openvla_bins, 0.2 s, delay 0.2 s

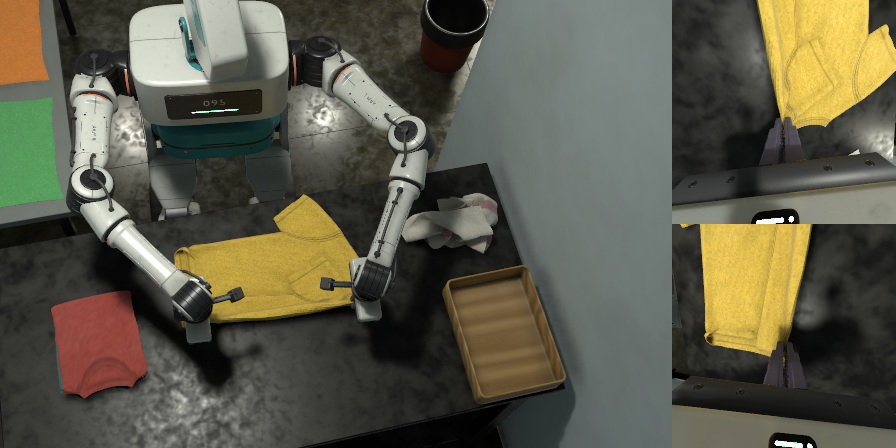R -296 210 1901, -10 25 96, 14 96 -24, 4. L 46 173 1947, -10 26 96, -14 -96 24, 5. Base. Camera 1882, 7 -43 -90

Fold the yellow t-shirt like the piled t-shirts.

129 140 131 128 128 128 12 129 140 132 128 128 128 13 128 128 128
